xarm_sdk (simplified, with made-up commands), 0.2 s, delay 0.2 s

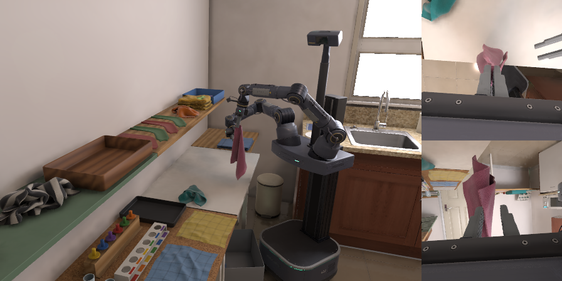R 359 -320 975, 29 87 -39, -95 32 0, 27. L 451 -199 1135, 12 -12 -99, -73 -68 0, 3. Base. Camera 1532 1277 1670, -49 -81 -33, -86 51 1
right.set_servo_cartesian([359.4, -319.8, 975.2, 179.7, 67.3, -108.9])
right.set_gripper_position(211)
left.set_servo_cartesian([451.1, -198.9, 1135.1, -179.8, -9.7, -47.2])
left.set_gripper_position(22)
base.move(0.0, 0.0, 0.0)

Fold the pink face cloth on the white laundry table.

right.set_servo_cartesian([359.4, -319.8, 975.2, 179.8, 67.3, -108.9])
left.set_servo_cartesian([451.2, -199.0, 1135.2, -179.8, -9.7, -47.4])
left.set_gripper_position(0)
base.move(0.0, -0.1, 0.0)
